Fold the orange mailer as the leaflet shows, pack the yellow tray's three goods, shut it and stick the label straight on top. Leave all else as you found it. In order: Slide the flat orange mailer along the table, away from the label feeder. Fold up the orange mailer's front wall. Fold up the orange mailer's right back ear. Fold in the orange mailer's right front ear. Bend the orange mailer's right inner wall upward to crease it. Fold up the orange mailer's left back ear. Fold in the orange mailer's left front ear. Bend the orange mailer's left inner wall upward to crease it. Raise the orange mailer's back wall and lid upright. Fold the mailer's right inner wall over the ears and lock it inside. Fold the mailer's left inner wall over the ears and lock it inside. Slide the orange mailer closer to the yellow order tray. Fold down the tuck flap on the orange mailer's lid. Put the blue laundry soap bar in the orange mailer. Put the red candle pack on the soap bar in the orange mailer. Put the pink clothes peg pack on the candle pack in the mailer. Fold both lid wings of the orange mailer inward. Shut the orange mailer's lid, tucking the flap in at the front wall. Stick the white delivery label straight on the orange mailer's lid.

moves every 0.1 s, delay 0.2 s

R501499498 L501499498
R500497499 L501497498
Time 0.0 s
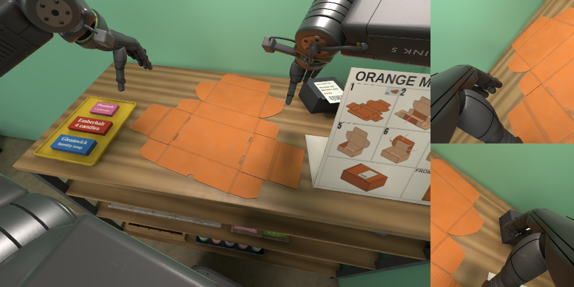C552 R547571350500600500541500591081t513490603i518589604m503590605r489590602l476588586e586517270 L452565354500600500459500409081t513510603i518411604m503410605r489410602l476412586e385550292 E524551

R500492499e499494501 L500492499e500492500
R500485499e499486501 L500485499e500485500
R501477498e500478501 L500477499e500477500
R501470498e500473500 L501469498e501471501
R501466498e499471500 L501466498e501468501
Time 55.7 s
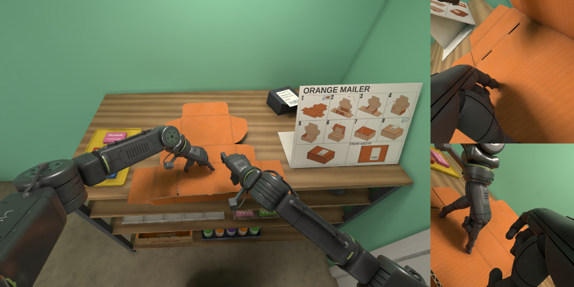C550 R511632337481592535454460579028t512512590i513570592m506537562r492534556l483533550e590615259 L485655350498600500400498491061t515510602i514409603m505463562r491467556l483468550e420587295 E497549

R537506559500484501500t500498500 Lt501496501i503496498
R538509560500486501500 Lt501496501i503496498
R538514561499490500500 Lt501496501
R537518561498495499500 Li503496498
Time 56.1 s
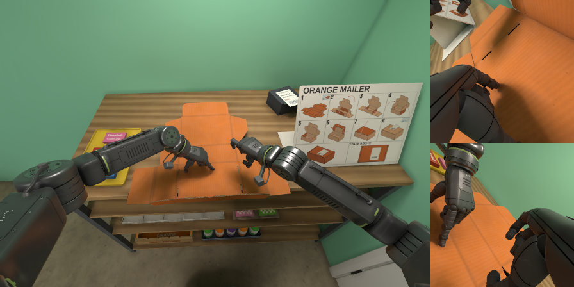C550 R522633354473591531440459569031t513509591i513570592m506537562r492534556l483533550e600599272 L485655350498600500400498492061t514510603i513409603m505463562r491467556l483468550e420587295 E497549

R537521561498498497500 Lt501496501
R533521557498499497500 Lt500496501
R523516540 Li503496498
R511510521
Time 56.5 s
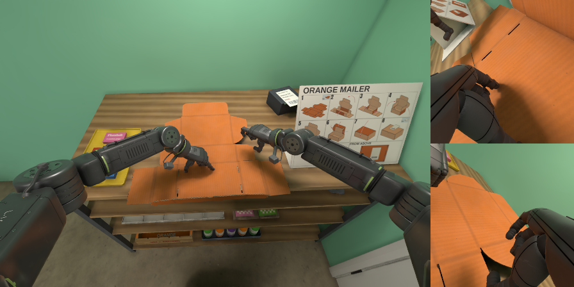C550 R534640374473592527435462566031t513509591i513570592m506537562r492534556l483533550e597590285 L485655350498600500400498492061t514510603i513409603m505463562r491467556l483468550e420587295 E497549

hold
Lt499495501
hold
Li503496498
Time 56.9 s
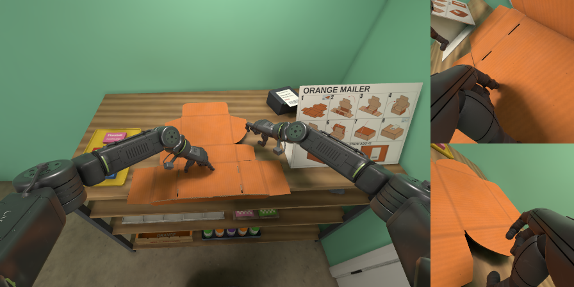C550 R536642379474593527435463566031t513509591i513570592m506537562r492534556l483533550e593591288 L485655350498600500400498491061t514510603i513410603m505463562r491467556l483468550e420587295 E497549

Li503496498
Li503496498
Li503496498
Li503496498
Li503496498
Li503496498
Li503496498
Li503496498
Li503496498
Lt499496501i503496498
Li503496498
Li503496498
Li503495498
hold
Lt498496500
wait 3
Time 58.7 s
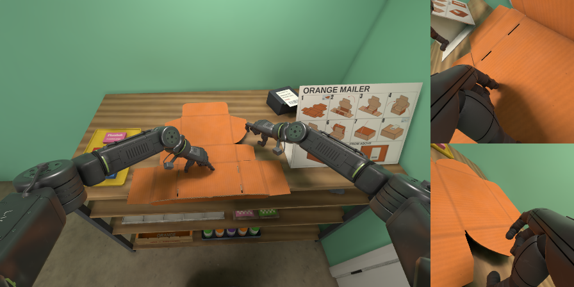C550 R536642379474593527435463566031t513509591i513570592m506537562r492534556l483533550e593591288 L485655350498600500400498491061t513510602i513409603m505463562r491467556l483468550e420587295 E497549

Lt498496501i503496498
hold
Li503497498
hold
Li504496498
Li504496498
Li504496498
L500508497500501501500i504496498
Li504496498
Li504496498
hold
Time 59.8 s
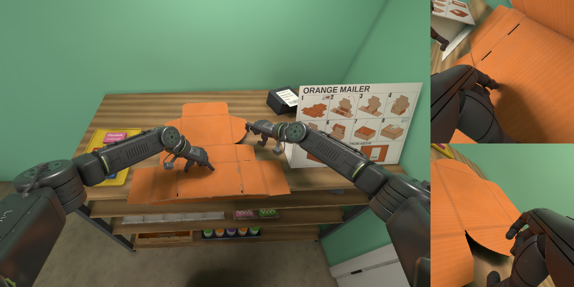C550 R536642379474593527435463566031t513509591i513570592m506537562r492534556l483533550e593591288 L485655350498600500400498491061t513510603i513409603m505463562r491467556l483468550e420587295 E497549

hold
hold
hold
hold
Lt497496500
hold
Li504497498
L501508498
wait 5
R501514503500499500500
R500528505500498500500
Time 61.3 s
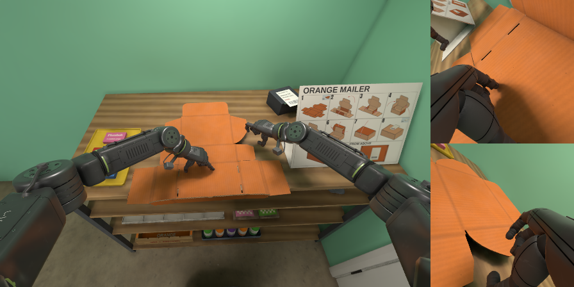C550 R536642379474593527435463566031t513509591i513570592m506537562r492534556l483533550e593591288 L485655350498600500400498491061t513510602i513409603m505463562r491467556l483468550e420587295 E497549

R497537504500497500500
R492535502500497500500
R486522499500497500500 Li504498499
R480506496500496500500 Lt496495501
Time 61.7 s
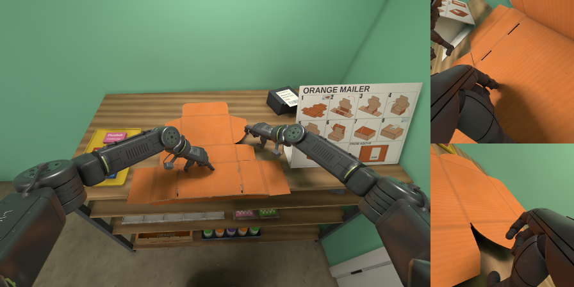C550 R536650381473593526433463564031t513509591i513570592m506537562r492534556l483533550e585597289 L485655350498600500400498491061t513510602i513409603m505463562r491467556l483468550e420587295 E497549

R480488493500495500500
R480473490500494500500
R477466487500494500500t507502500e518482504 Li504496498
R472465486500494500500t509502500
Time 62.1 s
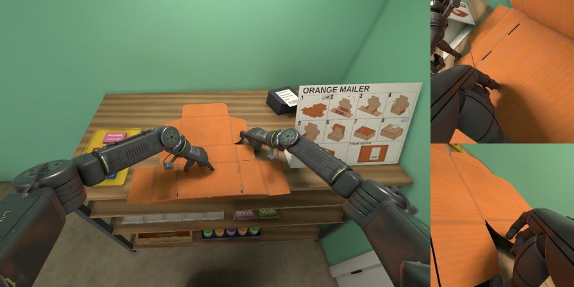C550 R531652379472593525430463561033t506507591i513570592m506537562r492534556l483533550e584597289 L484655350499600500400499491060t512509602i513411604m505463562r491467556l483468550e419587295 E497549

R465472487498494499500t511502500 Li504494497
R460481490497495498500t512501500 Lt499496500i504494497
R456492494495497495500t511500500 Li504494497
R456499499494498493500 Li504494497
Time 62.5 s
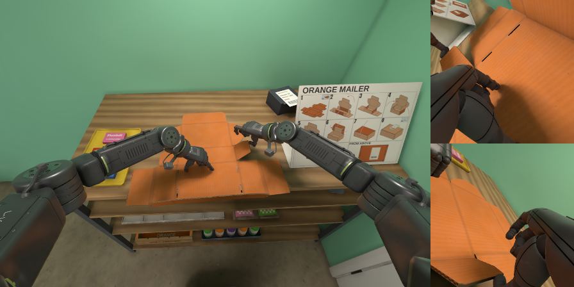C550 R523641376472593522426464556031t512510591i513570592m506537562r492534556l483533550e587591292 L484655350499600500400499491059t511509603i513411604m505463562r491467556l483468550e419587295 E497549

R458509502493499490500
R461517503492500489500 Lt500498501i503494497
R468522504493501489500t501499500
R475525504493501491500t500499500
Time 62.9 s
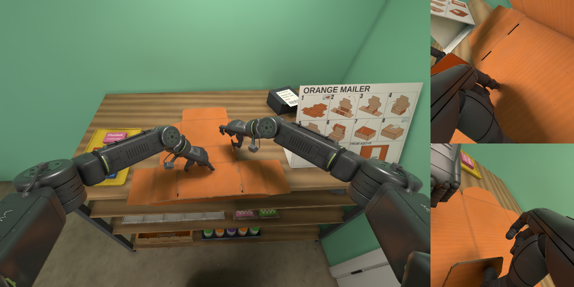C550 R509641375479597515422474557031t518510591i513570592m506537562r492534556l483533550e578588299 L485655350498600500400498491059t512508602i513410603m505463562r491467556l483468550e420587295 E497549

R482526504495500492500t499499500 Li503494497
R486521504496500494500t497500500 Lt501498501
R488501502497500496500
R491478498t497500500e501485508
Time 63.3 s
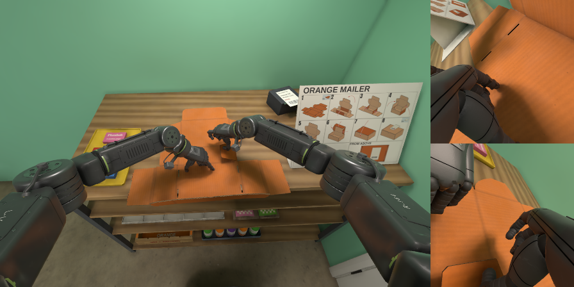C550 R501650376489599508420486558032t518509591i513570592m506537562r492534556l483533550e565589303 L485655350498600500400498492059t512508603i513410603m505463562r491467556l483468550e420587295 E497549

R500462486501502501500t496500500 Lt501498500i502494497
R511458472503504504500 Li502494497
R523463458505506506500t497500500 Lt502498500
R532470450505507507500t499500500 Li502494497
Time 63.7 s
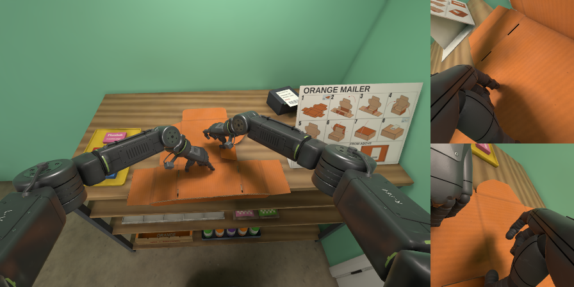C550 R499644375491599507420489559031t514509591i513570592m506537562r492534556l483533550e572584303 L485655350498600500400498492059t512508603i513410603m505463562r491467556l483468550e420587295 E497549

R543482448504509506500 Li502494497
R551492451503511505500t501500500 Li502494497
R557501454502513503500 Li502494497
R559505456501513502500 Lt503498501i502494497
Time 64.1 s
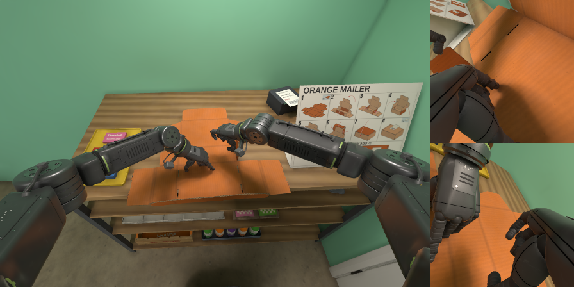C550 R509634360486598514427480565031t512509591i513570592m506537562r492534556l483533550e594584292 L485655350498600500400498492059t512508603i513410603m505463562r491467556l483468550e420587295 E497549

R560507457501514501500 Li502494497
R559508456501514501500 Li502494497
R556511454502515502500 Li502493497
R552515450503517502500
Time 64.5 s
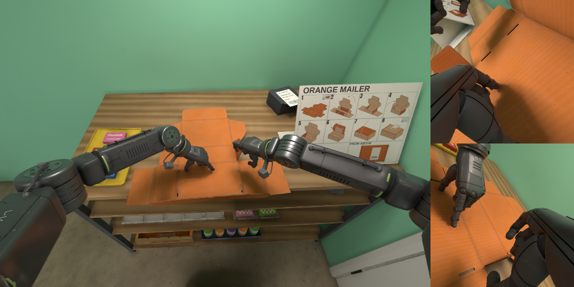C550 R528636346486597518438477575031t513509591i513570592m506537562r492534556l483533550e610584275 L485655350498600500400498492059t512508603i513410603m505463562r491467556l483468550e420587295 E497549

R546519446505519503500 Lt504498500i502493496
R540522442506521503500
R531524439507521503500e514498447
R521525438507520503500e507502454
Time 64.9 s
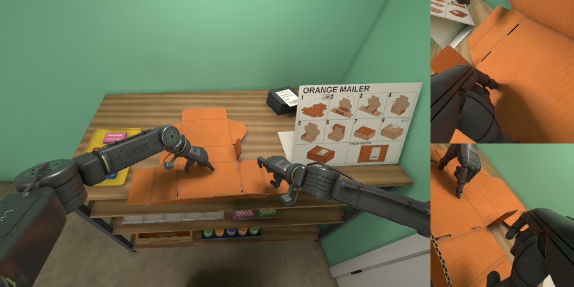C550 R544641330487596524454473585031t513509591i513570592m506537562r492534556l483533550e619582255 L484655350498600500400498492059t512508603i513410603m505463562r491467556l483468550e420587295 E497549

R505526439506518502500e499513462 Li502494497
R490525444504515502500 Lt505498501
R473523461502510501500
R465520482
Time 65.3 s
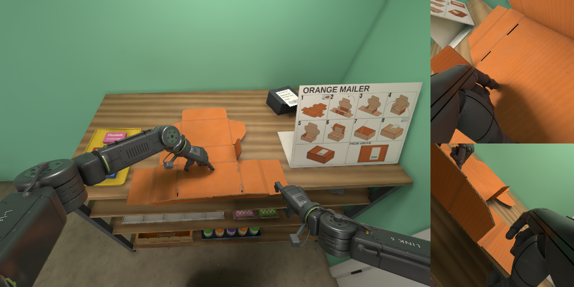C550 R550649311491594534474465590031t513509591i513570592m506537562r492534556l483533550e620585242 L484655351498600500400498492059t512508603i513409603m505463562r491467556l483468550e420587296 E497549

R470513496
R482507501
hold
R498501500500500500500
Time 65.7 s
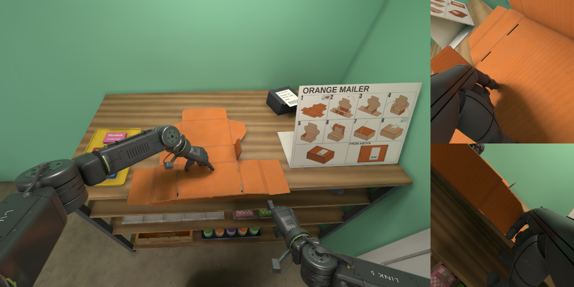C550 R541655305493593535481464591031t513509591i513570592m506537562r492534556l483533550e613597239 L485655351498600500400498492059t512508603i513410603m505463562r491467556l483468550e420587296 E497549

R500500499 Lt504498500
hold
hold
hold
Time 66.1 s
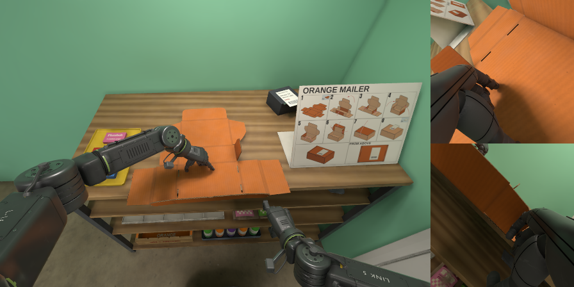C550 R540655305493593535481464591031t513509591i513570592m506537562r492534556l483533550e613597239 L485655351498600500400498492059t512508603i513410603m505463562r491467556l483468550e420587296 E497549

hold
hold
Li503494497
hold
Li503495497
hold
Li502495497
hold
hold
hold
hold
Li502495497
Li502495497
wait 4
Rt500500501i500501502m500500501
Rt501497506i500505507m499501509r500499504l500500501
Rt503490511i502512512m498508526r499501521l501498512
Rt499484511i503515510m498531539r497523542l499508531
Rt500484506i504511505m499550532r497546542l495535539
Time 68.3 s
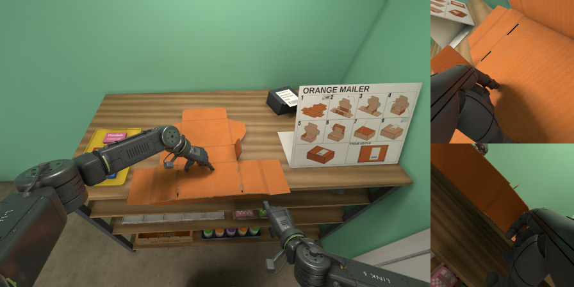C550 R540655304493593535481464591039t514506597i513576599m505537573r492532562l483532553e613597239 L485655351498600500400498492059t512508603i513409603m505463562r491467556l483468550e420587296 E497549

Rt499491502i503504502m500545516r499554524l493555523
Rt500497500i502503500m500522502r500532506l495543507
Rt499498500m500509500r501516498l499523495
Rm500504500r500507498l500509496
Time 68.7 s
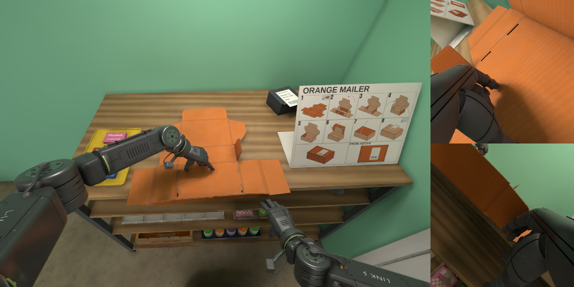C550 R540655304493593535481464591081t513491604i517588605m504586605r489583604l477579590e613597239 L485655351498600500400498492059t512508603i513409603m505463562r491467556l483468550e420587296 E497549

Rr500505499
hold
hold
R501496511499499500500t500508501i500497501m500497500r500497500l500497502 Li501495497
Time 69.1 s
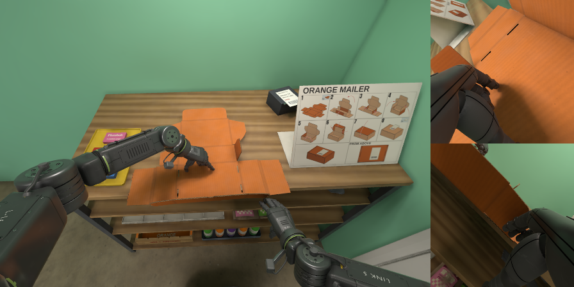C550 R540655304493593535481464591081t513489603i518589604m503590605r490590602l477587586e613597239 L485655351498600500400498492059t512508603i513409603m505463562r491467556l483468550e420587296 E497549

R501491523498498499500t500513501i500491501m500491500r500491500l500493504
R499487534496498499500t500516501i500488501m500488500r500488500l500491504
R494485538495498499500t500513500i500488500m500488500r500489500l500490504 Li502495498
R487484537494498499500t500506500i500489500m500488500r500489500l500491502
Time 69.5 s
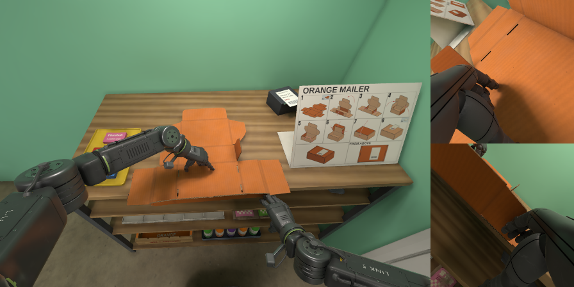C550 R540653310493594533479466592067t513501604i517580606m504582605r490582602l477581589e613597243 L484655351498600500400498492059t512508603i512410603m505463562r491467556l483468550e420587296 E497549

R480485533494498499500t500505500i500498500m500499500r500494500l500496501
R474487524495498499500t501517499i500492500m500496500r500495500l500497500
R471490515496498499500t501526496i500488499m500495499e480515526 Li502496498
R470493507497498499500t501520496i500490499 Li502496498
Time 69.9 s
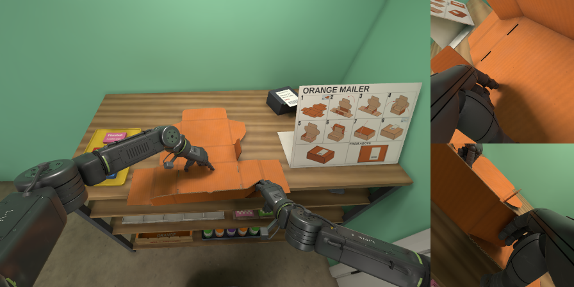C550 R535649321493596527477472593048t513512604i517570606m503573606r490572602l477573591e609600252 L484655351498600500400498492059t512508603i513409603m505463562r491467556l483468550e420587296 E497549

R470495502497499499500t499488501i501504500m500499500 Li502496498
R471497499498498499500i501510501
R471498498i501511500
R473499497499498499500i501507500
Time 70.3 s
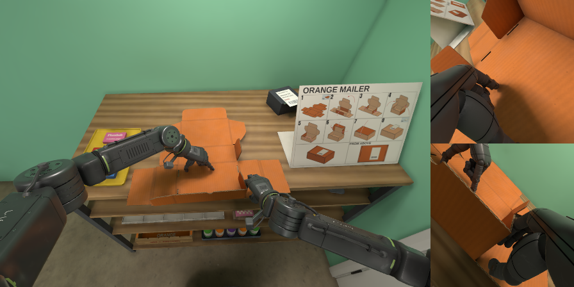C550 R525646322494597524475476594039t513516604i517567605m503569605r490570602l477572591e602605258 L484655350498600500400498492059t512508602i513410603m505463562r491467556l483468550e420587295 E497549

R475500498498499500500
R482500498
Ri501500500
Ri501499500
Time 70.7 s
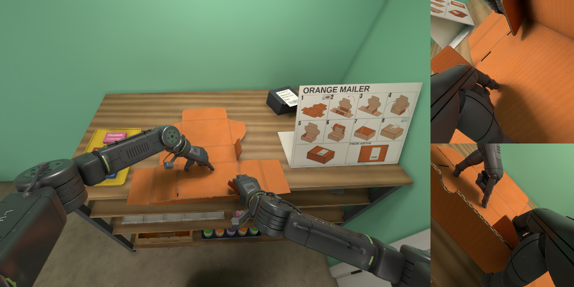C550 R517646322494597522474477594050t512509605i518574605m503569605r490570602l477572591e596610260 L485655350498600500400498492059t512508602i513410603m505463562r491467556l483468550e420587295 E497549

Ri501498500
Ri500497500
hold
Ri500497500
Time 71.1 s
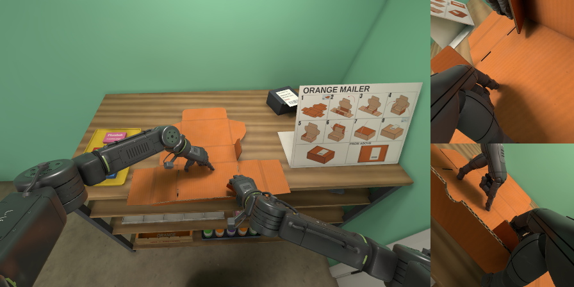C550 R516646321494597522474478594049t512509605i518572605m503569605r490570602l477572591e595610260 L485655350498600500400498492059t512508602i513410603m505463562r491467556l483468550e420587295 E497549

Li502495497
R501501501i500497500
hold
hold
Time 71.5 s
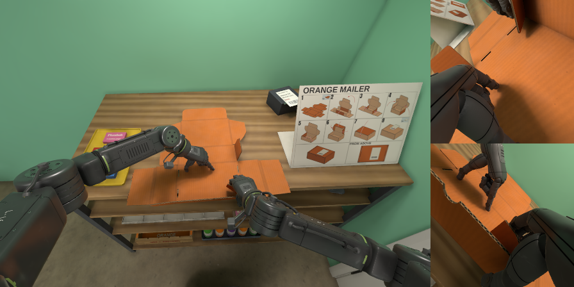C550 R516646321494597522474477594048t512509605i518571605m503569605r490570602l477572591e595610260 L485655350498600500400498492059t512508602i513410603m505463562r491467556l483468550e420587295 E497549

R501501500
Ri500498500
hold
hold
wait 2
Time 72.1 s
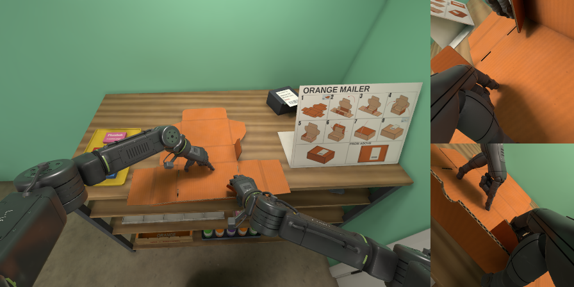C550 R516647322494597522474477594048t512509605i518569605m503569605r490570602l477572591e595610260 L485655350498600500400498492059t512508602i513410603m505463562r491467556l483468550e420587295 E497549

hold
R495500499500499500500t500503500i500499500m500496500r500496500l500494500
R489501498500498500500t500509500i499500500m500490500r500491500l500489500
R486501498t500511500m500488500r500488500l500492500
R487501498t501502500i500498500m500501500r500496500l500498500
R492501499t501510498i500491499m500502499
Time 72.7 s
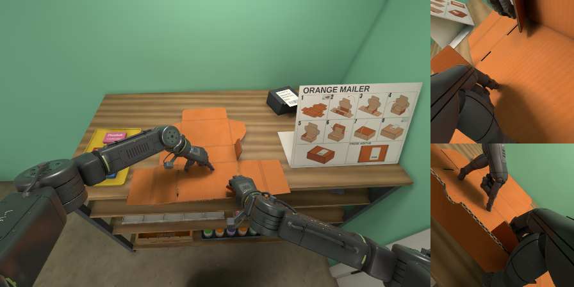C550 R514647321494597522473478594039t512514605i517569605m503563605r490565602l476564591e594611261 L485655350498600500400498492059t512508602i513410603m505463562r491467556l483468550e420587295 E497549

Rt502521493i500484498m500500498
Rt503530488i500482496m500494497 Li503495497
Rt502521492i500489498m500495499
Rt501511497i500490498m500492500r500495500l500495500
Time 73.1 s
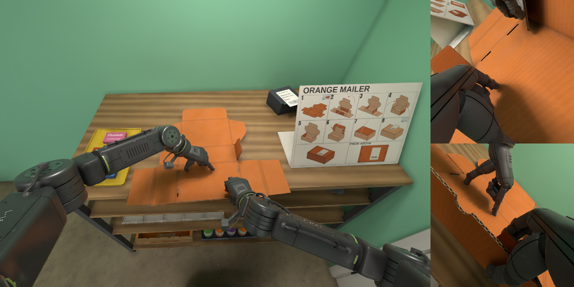C550 R512647321494597522472478593021t513527602i517559604m503562604r490562602l476564591e592612261 L485655350498600500400498492059t512508602i513410603m505463562r491467556l483468550e420587295 E497549

Rt500506499i500490498m500493500r500491500l500491500
Ri500489497m500493499r500490500l501490500 Li502495497
Rt500504499i500492498m500496500r500492500l501492500
R500500500t500502500i500494499m500499501
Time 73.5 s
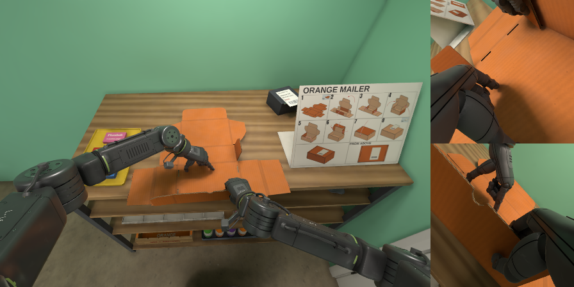C550 R512647321493597522472477593007t513534601i517554604m503553603r490556603l476558592e592612261 L485655350498600500400498492059t512508603i513410603m505463562r491467556l483468550e420587295 E497549

R500498500t500499501i500497500m500501502
R501486499500499503500t500497501i500498500m500502501e506494504
R502473498500498506500t500498501m500501501r500499500l500499500e511490505
R502461497501498508500t499498501r500497500l500498500e515487506
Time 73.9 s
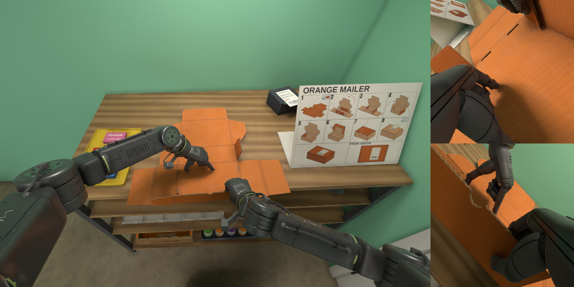C550 R512647321493597522472478593008t513531602i517553605m503551604r490550603l477552591e592612261 L485655350498600500400498492059t512508602i513410603m505463562r491467556l483468550e420587296 E497549

R503458496501498508500i501500500 Li502495497
R502468497500498506500t499500500
Rt500496500i500504501m500504500r500508500l500507500
Rt500494501i500505501m500505500r500507499
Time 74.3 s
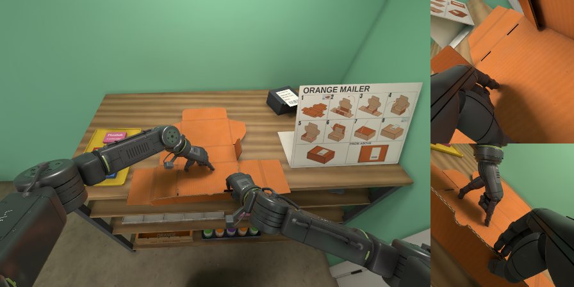C550 R512635320485596522472474593013t513526604i518552604m503552605r490548603l477550591e597608263 L485655350498600500400498492059t512508603i513410603m505463562r491467556l483468550e420587295 E497549

R500499500500500501500r500508500l500508500
hold
Rt500499500r500503500 Li502495497
Li502495497
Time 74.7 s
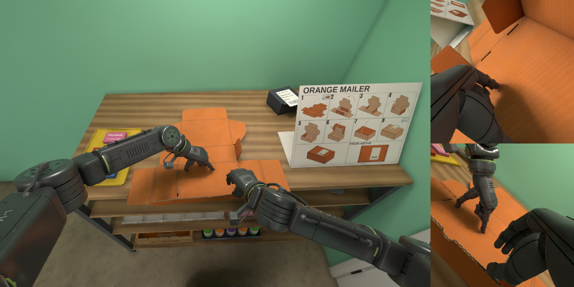C550 R512632320483596522472474593022t512522605i518557605m503557605r490556602l477558592e597607263 L485655350498600500400498492059t512508603i513410603m505463562r491467556l483468550e420587295 E497549

hold
hold
Li502495497
Li502495497
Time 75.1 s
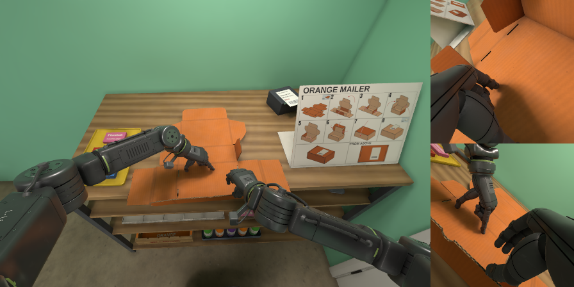C550 R512632320483596522472474593023t512521605i518557605m503557605r490558602l477559592e597607263 L485655350498600500400498492059t512508603i513409603m505463562r491467556l483468550e420587296 E497549

hold
hold
hold
hold
Li501495497
hold
hold
hold
hold
hold
Li502495497
hold
hold
hold
hold
hold
hold
hold
hold
hold
hold
hold
hold
hold
hold
hold
hold
Li503495497
hold
hold
Li502495497
Li502495497
Li502495497
Li502495497
Li502495497
Li502495497
Li502495497
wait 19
Li501495497
hold
hold
Li502495498
hold
hold
Li502496498
hold
hold
Li502496498
hold
hold
R524501497504497497500t500499500i500502500m500502500r500502500l500502500
R547501495509494494500t500493500i500507500m500507500r500507500l500507500
R566503494512492492500t500488500i500513500m500513500r500511500l500511500
R571505495514491492500t500484500i500515500m500515500r500513500l500513500
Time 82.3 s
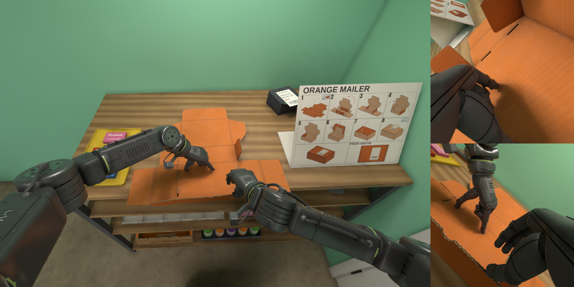C550 R515632319484596523471473592025t512521605i518558605m503558605r490559602l477560592e603604260 L485655350498600500400498492059t513508603i513410603m505463562r491467556l483468550e421587295 E497549

R569514501516494495500r500511500
R565523508518497498500e530459467
R560534515519500501500
R554542517519501502500i500501500
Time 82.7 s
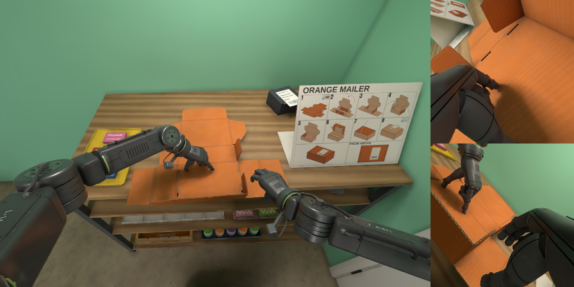C550 R537635319488592538462461583055t512505605i518573606m503573605r490573602l477574592e619587248 L484655350498600500400498492059t512508603i513410603m505463562r491467556l483468550e420587296 E497549

R541547516514501501500l500501500
R526548514509500500500
R512541516l500502500
R504529520
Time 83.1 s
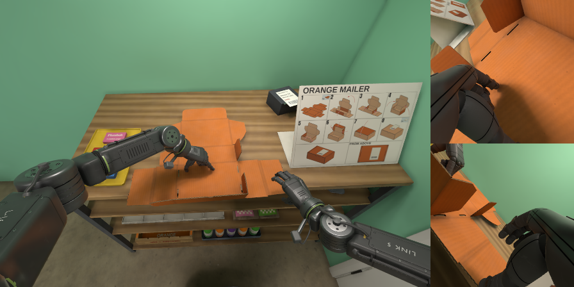C550 R554647325487583555463445575058t512504605i518574606m503574605r490575602l477575592e617591239 L484655350498600500400498492059t512508603i513410603m505463562r491467556l483468550e420587296 E497549

R499510523500500499500
R497492523500500497500 Li502495497
R494473516500499494500
R493458509500497492500
